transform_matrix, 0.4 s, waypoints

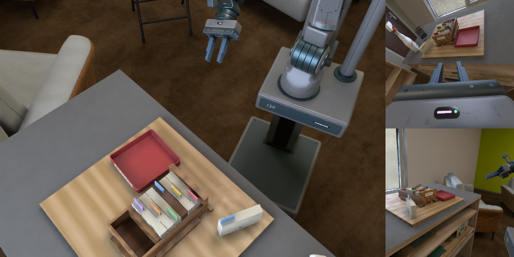R 307 -264 1172, 86 12 -49, -6 -94 -33, 33. Base. Camera 1108 52 1997, -52 -25 -82, -44 90 0
matrix: 0.505 -0.059 0.861 0.307 -0.309 -0.944 0.117 -0.264 0.806 -0.326 -0.495 1.172; gripper: 0.033
base: 0.000 0.000 0.000

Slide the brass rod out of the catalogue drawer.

matrix: 0.516 -0.195 0.834 0.452 -0.261 -0.963 -0.064 -0.223 0.816 -0.185 -0.548 1.123
